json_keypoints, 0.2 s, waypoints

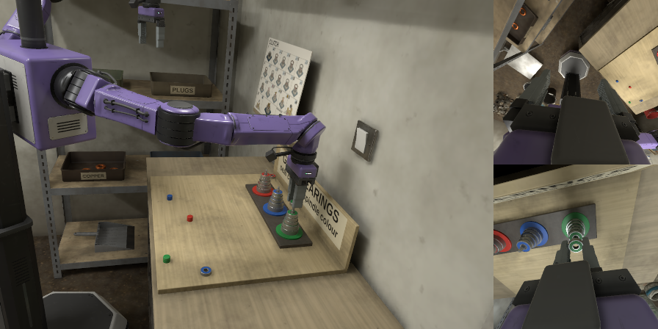R 402 -712 994, 0 0 -100, -58 -81 0, 27. L 492 50 1316, 0 0 -100, 0 -100 0, 94. Base. Camera -412 -1122 1481, 74 54 -40, 62 -78 11
{"right": {"points": [401.6, -711.5, 1114.4, 415.2, -692.8, 994.3, 388.0, -730.5, 994.4]}, "left": {"points": [492.1, 50.1, 1436.4, 492.2, -6.8, 1316.4, 492.2, 107.2, 1316.4]}, "base": [0.0, 0.0, 0.000]}

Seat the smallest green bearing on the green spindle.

{"right": {"points": [401.0, -711.2, 1104.1, 411.2, -697.1, 984.0, 390.3, -726.1, 984.1]}, "left": {"points": [492.0, 50.3, 1436.4, 492.0, -6.7, 1316.4, 492.1, 107.3, 1316.4]}}
